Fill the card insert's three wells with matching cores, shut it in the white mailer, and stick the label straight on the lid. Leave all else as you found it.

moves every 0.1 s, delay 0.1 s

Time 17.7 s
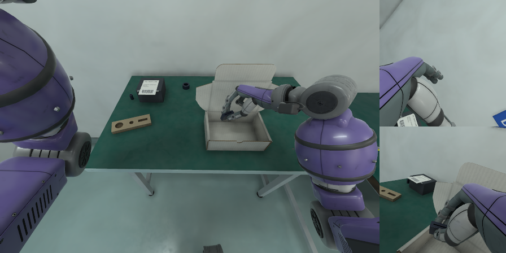C551 R528573329457590506464476590007t515534624i523556626m506557625r490542556e585590258 L458497334544514589590491457096t515512623i523394624m506394625r490460566e434559287

R438496506497496503500e463501531
R438498508498496502500e460500528
R437499511498496502500e457498526
R439501514497498501500e456495523
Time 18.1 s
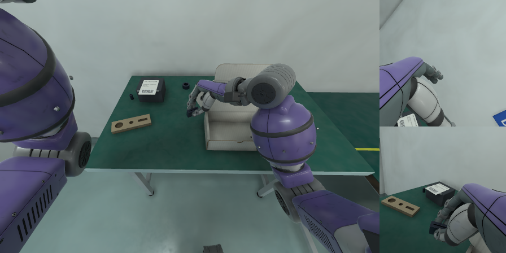C551 R501571331454589500459479589007t515534624i523556626m506557625r490542556e569590272 L458497334544514589590491457096t515512623i523394624m506394625r490460566e434559287

R438503516495502500500e463488526
R439506518494505499500e476479531
R442511522494507499500e483472534
R444516525494509498500e483467534
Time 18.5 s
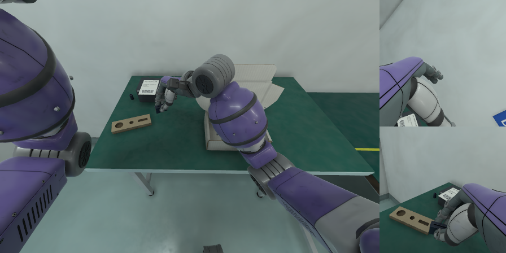C551 R475573338455589495462486591007t515534624i523556626m506557625r490542556e554584284 L458497334544514589590491457096t515512623i523394624m506394625r490460566e434559287

R449524528494510498500e481467530
R457532529495510498500e474477518
R472540526497507498500e475493504
R483543519498504499500e482503496
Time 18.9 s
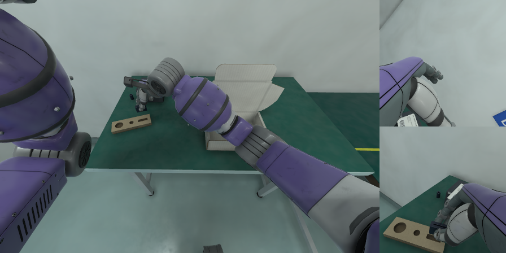C551 R454585350458590493474495596007t515534624i523556626m506557625r490542556e545572296 L458497334544514589590491457096t515512623i523394624m506394625r490460566e434559287

R493538512
R498528506
R501516503500500500500
hold
